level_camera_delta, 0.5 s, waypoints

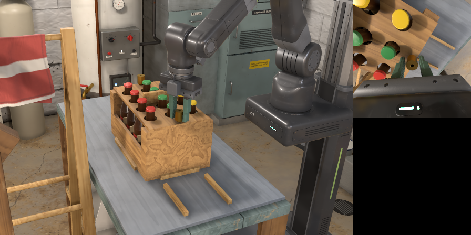R 25 538 1107, 0 100 0, 84 0 -55, 33. Base. Camera 741, 1 44 90, 100 -3 0

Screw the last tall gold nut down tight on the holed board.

R500500500500417500500 B500500500
